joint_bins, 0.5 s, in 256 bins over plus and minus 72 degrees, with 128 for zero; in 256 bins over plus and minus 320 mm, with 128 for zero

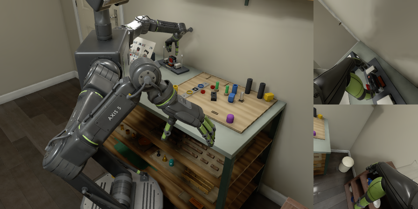R joints -36 76 80 119 90 -98 15, 315 -461 358, 0 0 -100, 100 0 0, 96, tips 15 -12 123, 21 106 124, 4 106 125, -13 107 122, -28 104 102. L joints 82 77 -98 53 62 -84 106, 331 761 120, 0 0 -100, 57 -82 0, 67, tips 15 -6 125, 24 -88 125, 7 -88 125, -10 -40 66, -21 -39 59. Torso joints 440. Base. Camera 248 -975 801, -2 84 -55, 100 2 -1

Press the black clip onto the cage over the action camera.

128 128 128 128 128 128 128 255 128 128 128 128 128 128 128 128 128 128 128 128 128 128 128 138 141 133 155 118 120 119 228 128 131 128 128 124 128 128 124 128 128 128 128 128 128 128 128 128 128 128
